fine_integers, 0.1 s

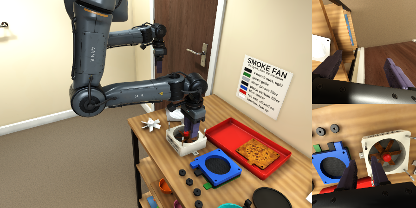R 306 -194 927, 1 -1 -100, -34 94 -1, 33. L 240 314 991, 0 0 -100, 0 100 0, 94. Base. Camera 89 -836 1482, 10 84 -54, 99 -12 0
30599,-19419,92681,-5399,30906,-151,3297,24001,31412,99090,4,-31410,7,9400,0,0,0

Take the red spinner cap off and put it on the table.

30849,-14220,91694,-5398,30932,-88,3297,24000,31436,99102,2,-31414,2,9400,-1,15,-1
